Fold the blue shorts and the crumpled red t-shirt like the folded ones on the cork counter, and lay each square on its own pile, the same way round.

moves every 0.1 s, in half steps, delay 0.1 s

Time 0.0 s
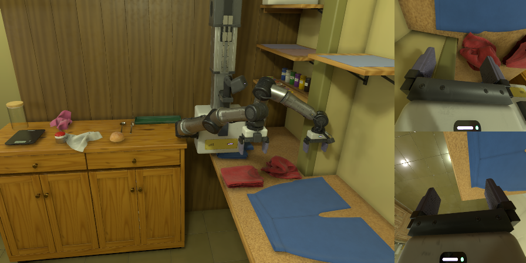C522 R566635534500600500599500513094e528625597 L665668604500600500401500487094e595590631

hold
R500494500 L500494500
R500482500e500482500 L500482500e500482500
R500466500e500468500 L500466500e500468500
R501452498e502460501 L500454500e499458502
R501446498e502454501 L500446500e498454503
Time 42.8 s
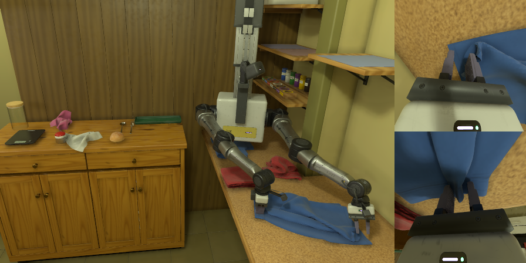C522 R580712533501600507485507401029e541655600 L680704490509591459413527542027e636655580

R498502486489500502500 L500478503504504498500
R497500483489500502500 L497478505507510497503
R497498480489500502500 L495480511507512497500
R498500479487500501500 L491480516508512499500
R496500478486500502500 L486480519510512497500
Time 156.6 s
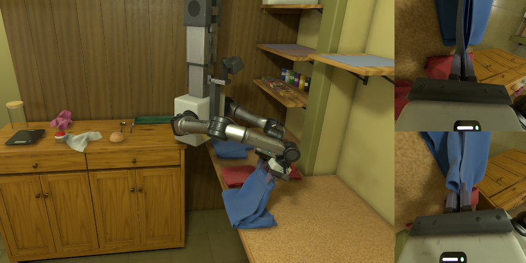C522 R589678539456590505411457487005e532618555 L585678570460588473409458498005e623658660

R530542507499500504500 L531542505499500504500
R528542505500500507500 L526542504501500506500
R524540505 L524540505500500507500
R519540504498500506500 L521540505498500506500
R518538503498498506500 L516538504499500504500e503520512
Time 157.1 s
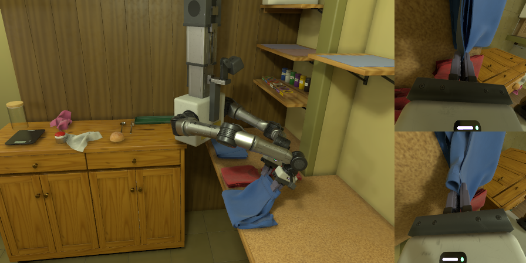C522 R597689541451587505413452487005e543628560 L593689572456585472412453498005e624666664

R515538503499498504500 L513538502499500504500e501518508
R512538501499500504500 L512536501499500504500e500518507
R509538501 L510538503499500504500
R508538503499500504500 L509538501499500504500
R507536500499500504500 L509536501
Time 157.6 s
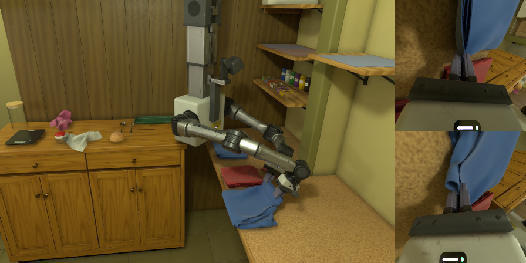C522 R601700542448585504415449487005e551638566 L597700573452583471414450498005e625672667

R507532500499500504500 L506532502500500503500
R504524501 L504524501499500504500
R503518502500500503500 L503518500499500504500
R502510501499500502500
R500504500499500502500 L500504500
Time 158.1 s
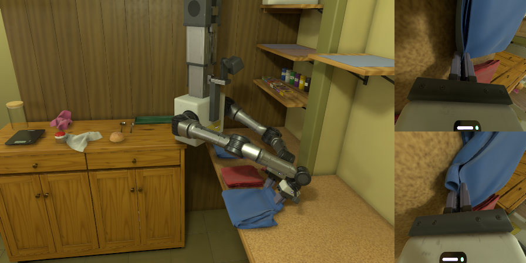C522 R602707542445584504417446487005e555646570 L598708573450581471415447498005e623676668

L500500500
hold
R499500502500500500525 L500500500500500500525
hold
R500500500
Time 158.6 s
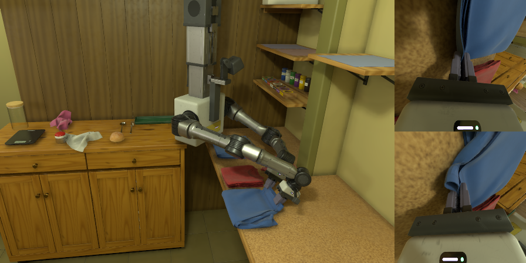C522 R602708542445583503417446487005e555647570 L598708573450581471415447498005e623677668

hold
hold
hold
hold
R507500500500500497500 L504498501500500497500
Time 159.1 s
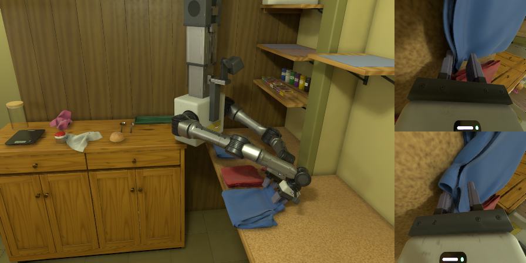C522 R602708542445583503417446487030e555647570 L598708573450581471415447498030e623677668

R514498501502500494500 L513498502502500494503
R522496501501500491500 L522496504500500493500
R523496502500500493504 L525496503500500493504
R520494502500500493500 L520494502501500491500
R517492500501500491508 L516492502501500491504
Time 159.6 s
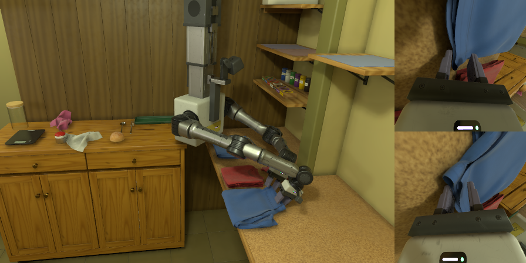C522 R607707542450586504414450487030e557649573 L603707574454584471413452498034e624675668

R509486494502500484500 L510486500502500484500
R503480492504500478512 L503480500504500478504
R499466487503500475500 L497468498503500475500
R499460484503500472504 L497460498503500472504
R499456484503500472500 L498456499503500472500
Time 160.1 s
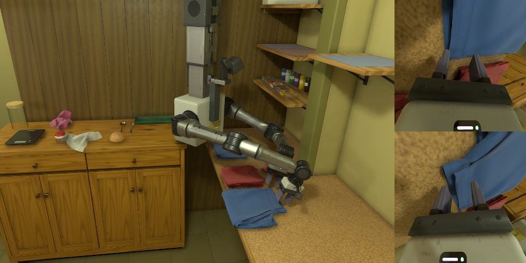C522 R609701540466594506407467486046e551640566 L604701574470592473405468497046e626668667

R497456483504500474504 L497458498503500475504e502448487
R499462487504500474500 L497464498504500474500e497452483
R500472490503500475500 L498472499503500475500e494466484
R500486497503500485500 L500486500503500485500e496482492
R500496500 L500496500e498490496
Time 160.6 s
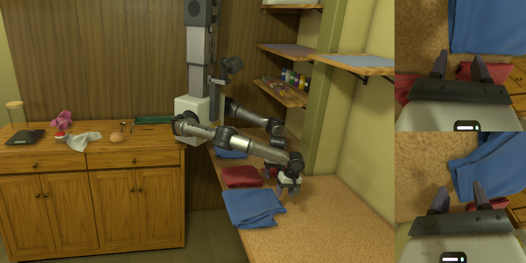C522 R608692537489599509402490485050e538629556 L604692573493597476400492496050e626657663

hold
hold
hold
hold
L499500502
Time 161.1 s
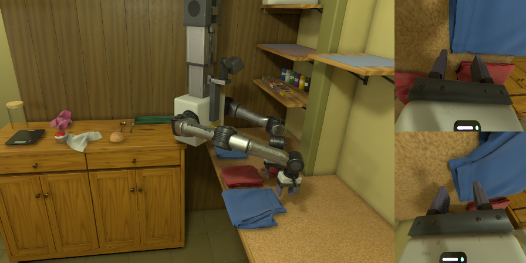C522 R608692537490599509402491485050e537629555 L604692573494597477400492496050e626655663

R498502499
hold
hold
hold
R500500503 B499500500
L499500502 B494495496
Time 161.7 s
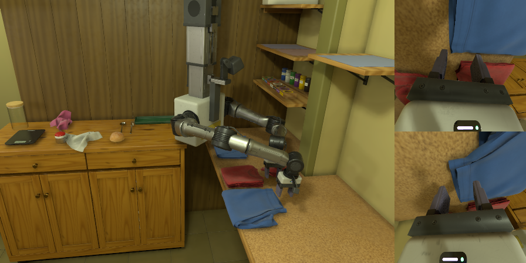C522 R608692537490599509402491485050e536629555 L604692573493597477400492496050e626656663

R499500502 B486485490
B476475483
B467467477
B462460473
B460455471
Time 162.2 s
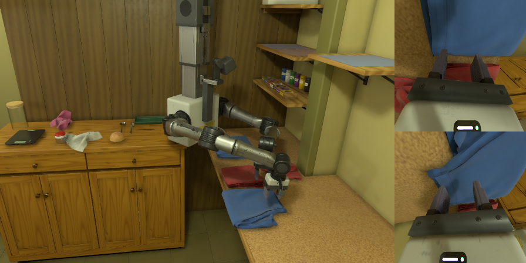C522 R588692531490599510401491490050e517629552 L585692568492597477400492501050e612656656

B460455471
B464457472
B470461476
B477469481
B484479487
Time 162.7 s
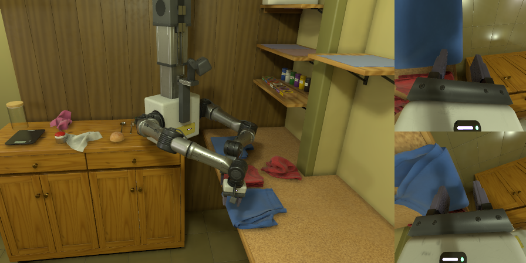C522 R540692519491599511400491500050e472629547 L541692555490597478401492511050e577656640

B493491494
hold
hold
hold
hold
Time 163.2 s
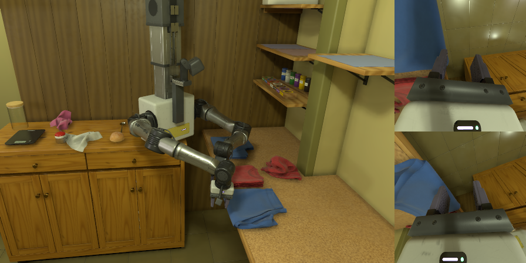C522 R531692516492599511400491502050e463629546 L533692553490597478401493513050e570656637

hold
hold
hold
hold
R502504497499498484500 L499504504501496486500
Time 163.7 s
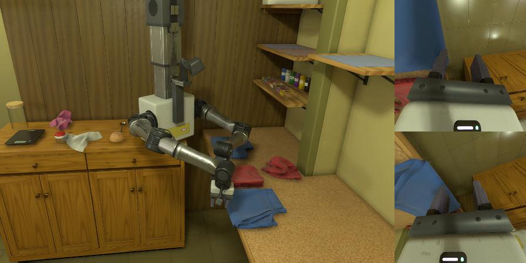C522 R531692516491599511400491503050e463629546 L532692553490597478401492514050e570656637

R506506492498496472503 L499506509504492471503
R502506487497496466500 L492506511505492466500
R503508485498496464504 L490508515503492465504
R505510486498496464500 L492508519504490464500
R505510486498498464505 L489508519506490465505
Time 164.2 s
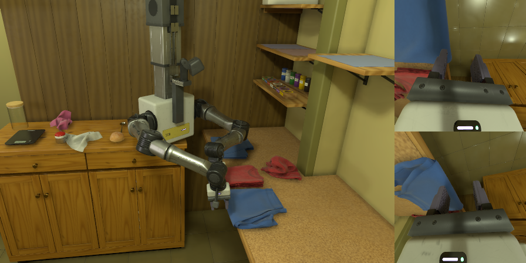C522 R531693514515598510401515499050e452630542 L531693555514597481402516508051e567651634

R504508484497498463500 L489508519505492466500
R503508482497496463500 L487510518505492466500
R503510485498496464500 L489512519506490465500
R503512485498496464503 L490510517504490464503
R504510488497496463500 L491510516503492465500e459486475
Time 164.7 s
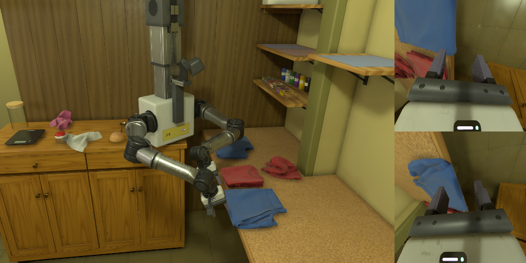C522 R533696510546589509411546496055e439637538 L528696560546588488412547501056e559648628

R504510491498496464500 L493512513505492466500e456480476
R505512494498496464500 L497512510505490466500
R506512495497496466503 L500512507505492466500
R507520497499498470500 L505518503504496471500
R512524501503500475500 L510524503504498478504
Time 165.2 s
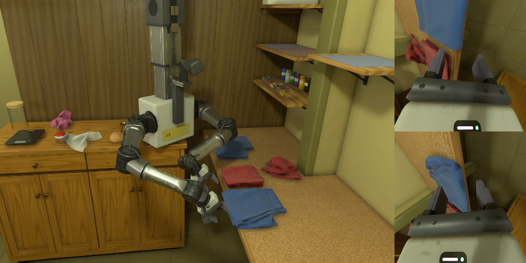C522 R534699507571569510431572491061e429649536 L527699563573569496431573497059e547645622

R518530503502500480500 L518530503502498480500
R522534504502500480500 L520534502502500480500
R523536502502502480500 L523536502502500480500
R524534505502500480503 L524534505502500480500
R522528504504500478500 L519528504502500480500
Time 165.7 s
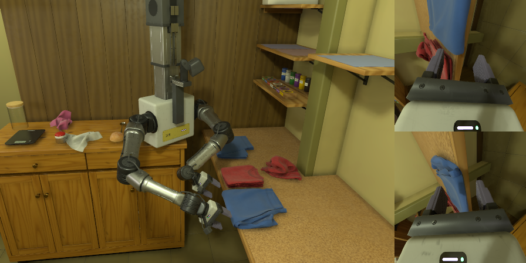C522 R539707507584553511448585493061e429664538 L532707564585552498448585498063e542651621

R516520502502500480500 L516518502503500482500
R507510500501500488500 L507510500501500488500
L500502500501502496500
R500500500
L501500498
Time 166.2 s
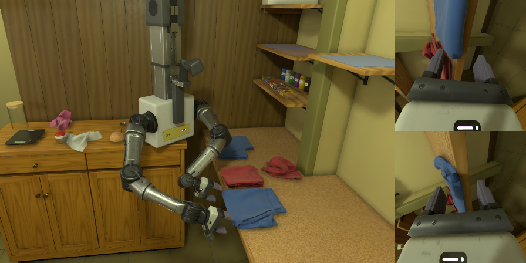C522 R542712508590541512459591495064e431674541 L535712565591541499459591500063e539654620

hold
hold
hold
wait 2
R501500498 L502500501
L503500500
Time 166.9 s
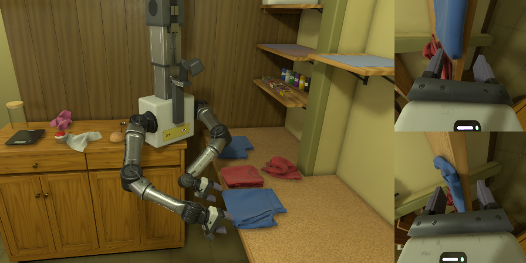C522 R542712508590541512459591495064e431674541 L535712564591541499459591500063e539654620

hold
hold
hold
R509500501501500498500 L507502500
R516500504500500497497 L516502502501500498500e503496500
R523502506500500497500 L523502502500500497500e509492504
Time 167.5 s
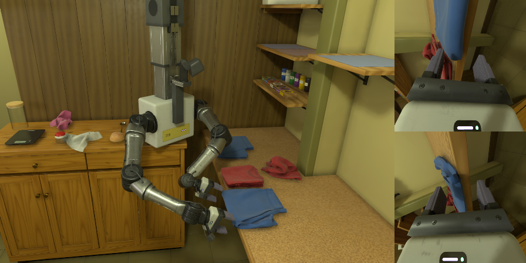C522 R543712508591540512460591495064e432674541 L536712564591541499459591500063e540654620

R525504506 L525502503500500497497
R526504504501502498500 L526504504
R525502506500500497496 L525502503501500498496
R519500504500500497500 L519502501500500497500
R513500502500500497484 L513502499500500497500
